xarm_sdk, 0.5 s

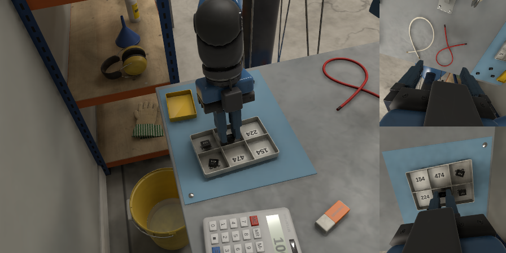R 579 -451 24, 24 -1 -97, -6 -100 0, 17. L 554 -98 197, 0 0 -100, 0 -100 0, 94. Camera 953 -629 528, -63 17 -76, 34 94 -8
right.set_servo_cartesian([578.5, -451.1, 23.8, -179.9, -13.7, -3.5])
right.set_gripper_position(156)
left.set_servo_cartesian([553.8, -98.2, 196.9, -180.0, 0.0, 0.0])
left.set_gripper_position(850)

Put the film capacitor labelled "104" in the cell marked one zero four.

right.set_servo_cartesian([578.2, -450.8, 18.6, -180.2, -14.1, -3.5])
right.set_gripper_position(291)
